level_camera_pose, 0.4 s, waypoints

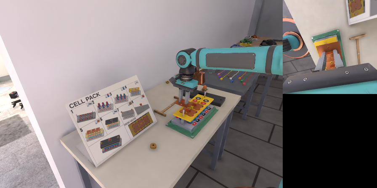R 199 440 748, -2 100 -1, -70 -1 71, 23. Base. Camera 605, -2 46 89, 100 5 0
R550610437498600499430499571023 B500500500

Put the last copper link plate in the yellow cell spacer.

R576614462499600499428500569000
